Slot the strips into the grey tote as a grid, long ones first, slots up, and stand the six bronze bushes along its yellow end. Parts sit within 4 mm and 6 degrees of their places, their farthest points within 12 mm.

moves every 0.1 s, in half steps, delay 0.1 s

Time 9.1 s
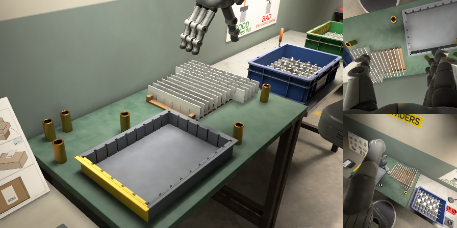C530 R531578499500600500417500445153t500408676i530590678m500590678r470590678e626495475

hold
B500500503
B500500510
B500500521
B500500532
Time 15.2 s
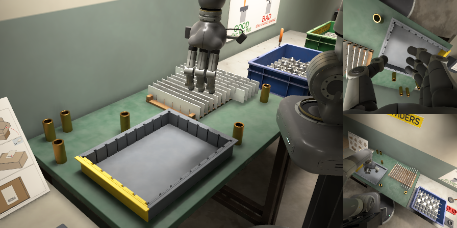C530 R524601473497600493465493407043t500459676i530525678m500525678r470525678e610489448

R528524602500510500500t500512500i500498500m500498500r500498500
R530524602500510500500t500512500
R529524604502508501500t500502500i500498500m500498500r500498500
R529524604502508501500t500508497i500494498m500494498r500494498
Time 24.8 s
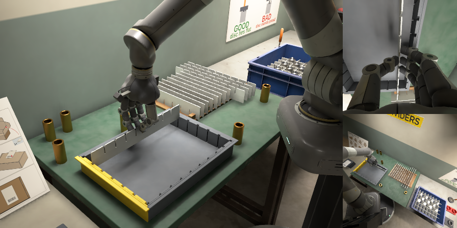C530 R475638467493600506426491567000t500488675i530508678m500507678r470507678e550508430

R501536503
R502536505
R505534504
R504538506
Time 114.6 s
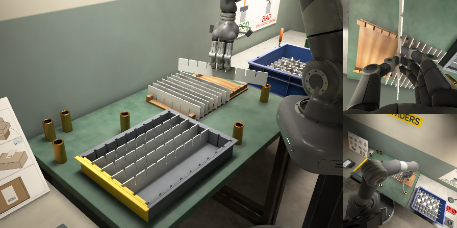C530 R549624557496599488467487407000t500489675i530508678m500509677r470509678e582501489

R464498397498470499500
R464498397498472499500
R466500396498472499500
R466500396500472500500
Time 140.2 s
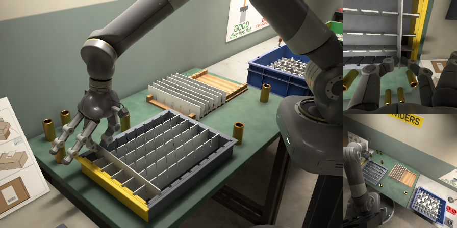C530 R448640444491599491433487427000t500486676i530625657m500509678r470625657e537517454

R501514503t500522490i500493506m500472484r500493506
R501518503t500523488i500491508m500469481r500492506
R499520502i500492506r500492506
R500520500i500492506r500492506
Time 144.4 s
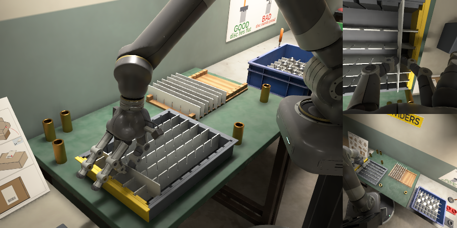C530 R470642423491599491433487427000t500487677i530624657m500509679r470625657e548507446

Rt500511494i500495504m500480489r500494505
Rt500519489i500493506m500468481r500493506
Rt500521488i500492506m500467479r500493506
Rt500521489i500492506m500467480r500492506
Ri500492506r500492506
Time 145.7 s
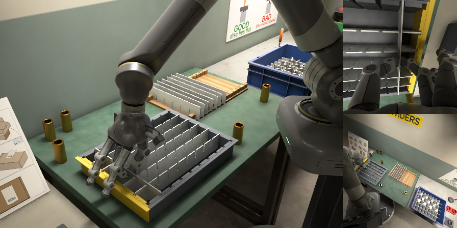C530 R471646423490599491433487427000t500489675i530599675m500507677r470601674e546509445

R500512500
R500512500i500499500r500496502
hold
hold
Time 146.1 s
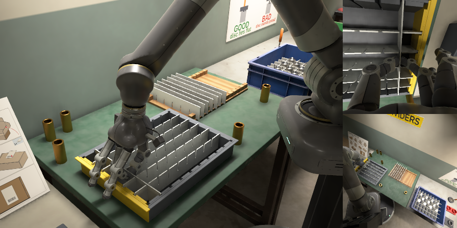C530 R471647423490599491433487427000t500489674i530597676m500508677r470596676e546509445

R502508501t500515493i500499500m500474487
R502504501t500505498m500491496r500501500
R500502500t500499500i500501500m500501500
R500496500t500498500i500501500m500502500
R500486500t500497500m500502500
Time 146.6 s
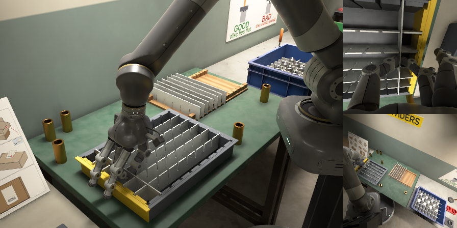C530 R471647423491599491433487427000t500487675i530597676m500510678r470596676e546509445

R501470503t500496500m500503500
R503446508t500488500i500513492m500513500r500514492
R508430518t500490501i500517490m500511500r500517490
R522440548t500493501i500516490r500516490
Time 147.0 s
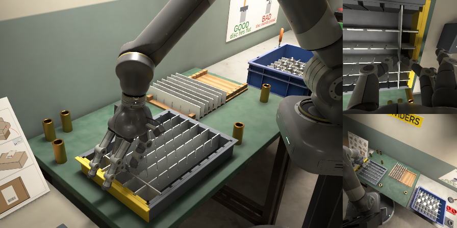C530 R472636425490599491433487427018t500478675i530606670m500519678r470606671e553504447

R536460577i500515490r500515489
R545480593i500512491r500513490
R547494598t500499500i500509493r500510492
R547500598i500504496
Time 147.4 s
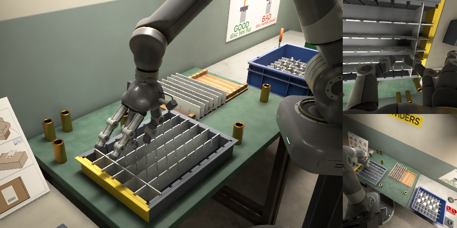C530 R481630444490599491433486427023t500476676i530623659m500522678r470622659e563498454

R546500600
R546500600i500502498r500501499
R548500601i500505496r500501499
R548502601500500500500
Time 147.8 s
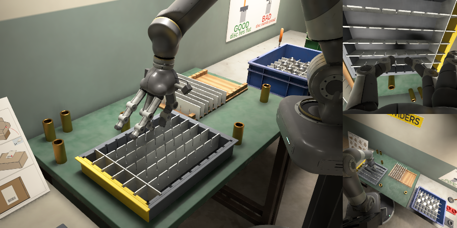C530 R491630466490599491433486427024t500475676i530622659m500522678r470624657e571496460

R546500600i500503497
R546500600
R547500598501500498500
R548500601
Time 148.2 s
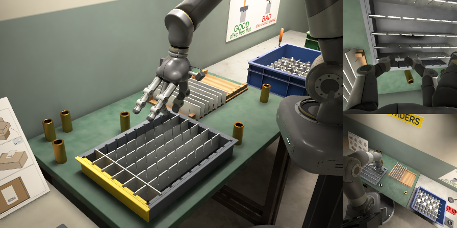C530 R502630488490599490433486427024t500475676i530625657m500522678r470625657e575495465

R546500600
R546500600
R546500600
R547502598500500500500
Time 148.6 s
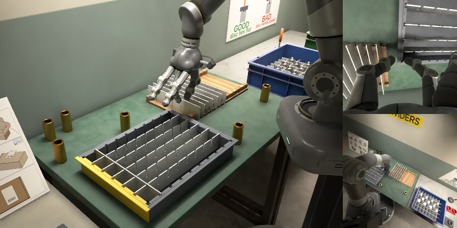C530 R512630510490599490433486427024t500475676i530625657m500522678r470625657e577496472

R546502600e496510533
R546500600
R546500600
R548500601
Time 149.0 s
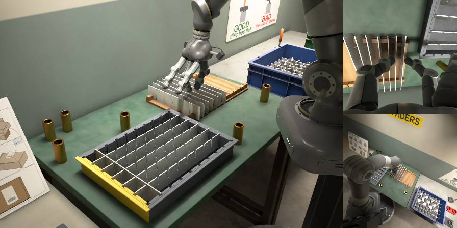C530 R523630532490599490433485427024t500475676i530625657m500522678r470625657e577498480

R547500598
R546502596
R543504592
R537512579
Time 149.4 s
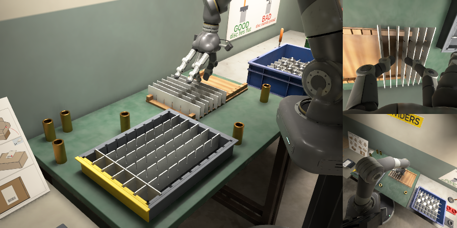C530 R533631553490599489433485427024t500475676i530625657m500522678r470625657e577503491

R528520559
R515522534
R506520513
hold
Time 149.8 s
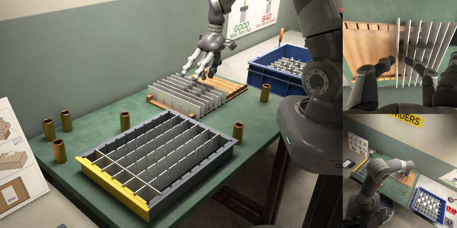C530 R537635562490599490433486427024t500475676i530625657m500522678r470625657e577507498

R500504500
R500500500
hold
R498502499t500504500m500496500
R491514507t500505500
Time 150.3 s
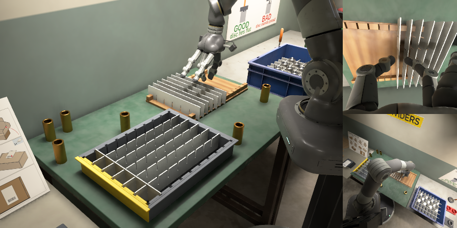C530 R537636562490599490433486427023t500476676i530625657m500522678r470625657e576507498

R481526514t500505500m500496500
R483532515t500505500m500495500
R490532509500498500500t500505500
R499526504t500505500m500495500
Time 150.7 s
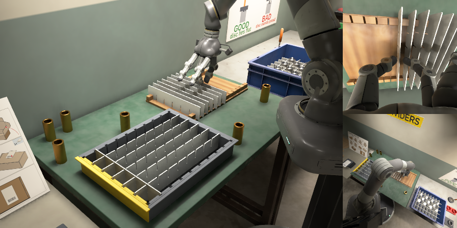C530 R534642565491599490434486426011t500482676i530625657m500516678r470625657e573512503

R501518503t500505500m500495500
R500508500t500505500m500495500
Rt500505500m500495500
Rt500505500m500495500
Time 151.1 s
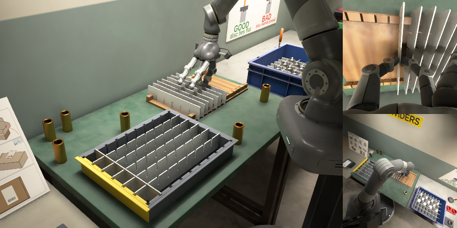C530 R534645565490599490434486426001t500487676i530625657m500511678r470625657e573513504

R499500497t500504498i500499501m500494497r500499501
Rt500511494i500494505m500481490r500495505
Rt500519489i500493506m500470482r500493506
Rt500521488i500493506m500467480r500493506
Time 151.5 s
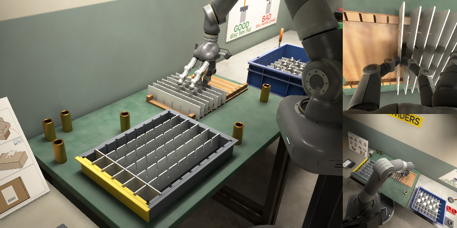C530 R534645565490599490434486426000t500489675i530621660m500509677r470621660e573513504

R500496500t500521489i500492506r500492506
R500486500i500492506r500492506
R500470500i500492506r500492506
R500444500i500492505r500492505
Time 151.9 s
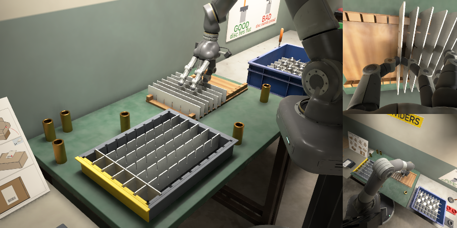C530 R534642565490599490434486426000t500490675i530612667m500509677r470612667e574511502

R499424497i500492505r500492505
R492424477i500492505r500493504
R481436456i500492504r500493504
R471462428
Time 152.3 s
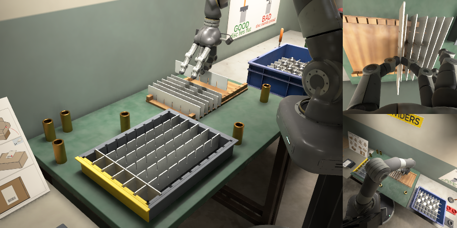C530 R532626560490599490434486426000t500490675i530602673m500509677r470603673e577504493

R462482407i500496502r500495502
R458494399i500495502
R457498397r500497501
R457500397498500499500r500496502
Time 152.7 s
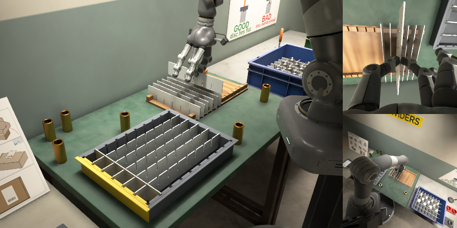C530 R523624539490599490434486426000t500490675i530596676m500509677r470598675e578498481

R459500398
R459500398
R457500397
R456500399
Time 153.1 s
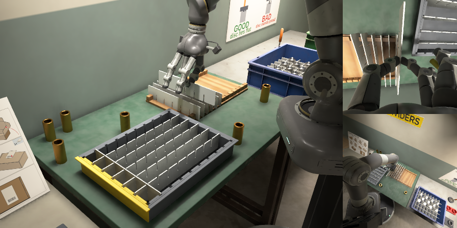C530 R514624516491599490434486426000t500490675i530595676m500509677r470594677e579495471

R459500398
R459498398
R459500398
R458500399
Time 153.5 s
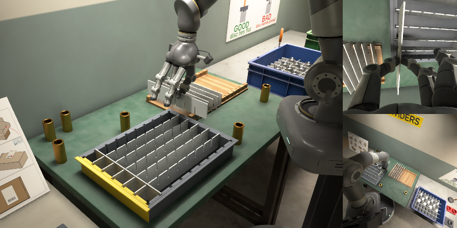C530 R504624493491599490434486426000t500490675i530595676m500509677r470594677e579494464

R457500397498500499500
R459500398
R459500398
R458498399
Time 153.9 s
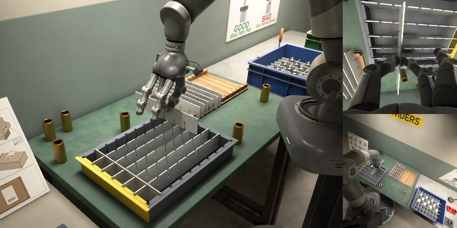C530 R495624471491599490433487427000t500490675i530595676m500509677r470594677e576494459

R457498397
R456500399
R458500399
R460500400
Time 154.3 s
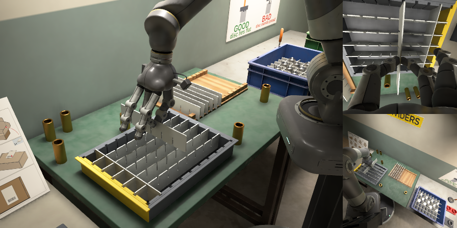C530 R485624448492599490433487427000t500490675i530595676m500509677r470594677e570496455

R462502405
R468514423
R478528446
R489530474
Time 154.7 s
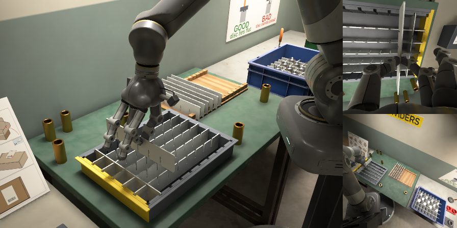C530 R479627431492599490433487427000t500490675i530595676m500509677r470594677e562499451

R497522492
R500512500
hold
hold
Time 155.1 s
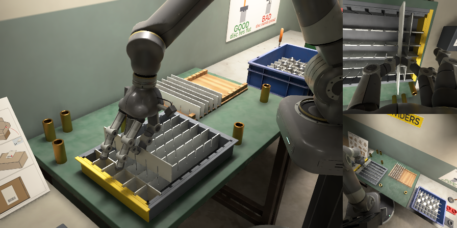C530 R478630430491599489433486427000t500490675i530595676m500509677r470594677e560500450

hold
hold
hold
hold
R499502502
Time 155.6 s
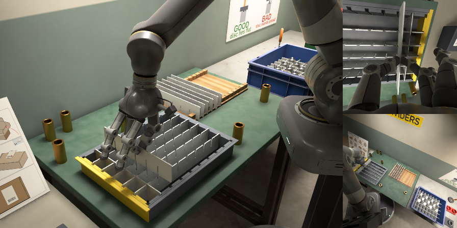C530 R478630430491599489434486427000t500490675i530595676m500509677r470594677e560500451

R500506504
R500514504
R501520503
R500524500
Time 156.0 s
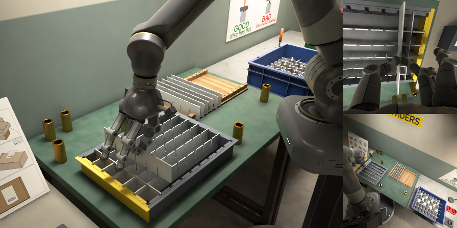C530 R478633430491599489434486427000t500490675i530595676m500509677r470594677e558501451

R500526500
R500526500
R500524500
R500522500
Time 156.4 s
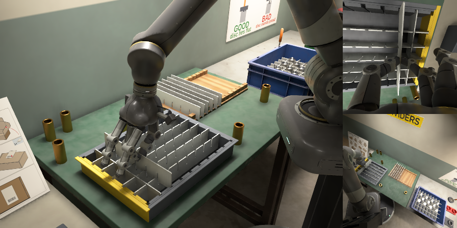C530 R478638430491599489434486427000t500490675i530595676m500509677r470594677e555503451

R500520500
R500520500
R499522502
R499522502
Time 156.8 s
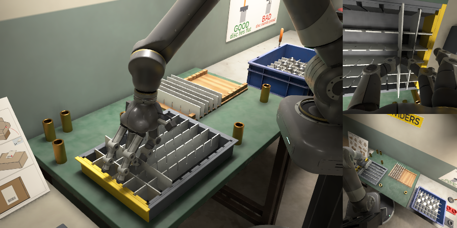C530 R478642430491599489434486426000t500490674i530595676m500509677r470594677e553504451

R499522502
R497524501502500501500
R497528501
hold
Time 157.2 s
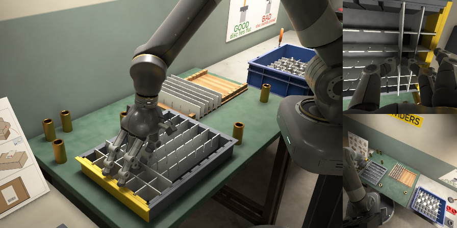C530 R478646430491599490434486426000t500490674i530595676m500509677r470594677e550506451

hold
hold
hold
Rt500515493m500475487
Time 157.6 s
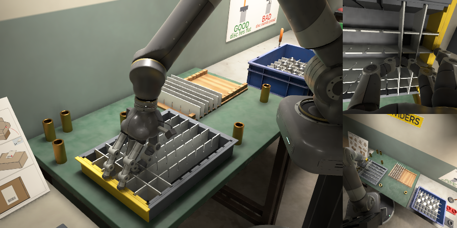C530 R478647430490599490434486426000t500490674i530595676m500509677r470594677e550506451

R500498500t500505498m500491497
Rt500499500m500501500
R500496500t500498500m500502500
R500486500t500497499m500503499
